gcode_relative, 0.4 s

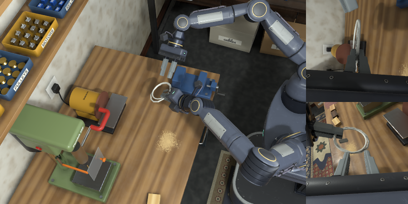R 638 32 234, 7 82 -57, 93 -26 -26, 30. L 611 135 225, 78 -32 -53, -55 3 -83, 5. Camera 312 827 1444, 24 -46 -86, -94 -33 -8

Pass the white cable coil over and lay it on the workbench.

T1 G91 G1 X16.5 Y13.9 Z-12.3 A-0.8 B0.5 C-1.0 S30.0
T2 G91 G1 X-8.2 Y-1.7 Z-3.9 A2.2 B-1.4 C-4.5 S0.0
